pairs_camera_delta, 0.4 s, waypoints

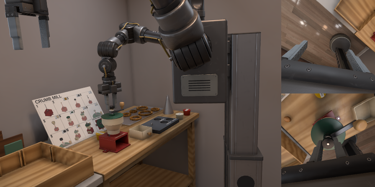R -148 66 1339, 6 98 19, 80 -17 57, 29. L -275 -127 677, 6 98 20, 19 -21 96, 110. Base. Camera 539, -6 -98 -20

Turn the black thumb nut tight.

R: position x=-1 y=-1 z=+1 rotation rx=+3.7 ry=+52.0 rz=+10.5 grip=-29 | L: position x=+0 y=+0 z=+1 | base forward=+0 left=+0 turn_left=+0.0
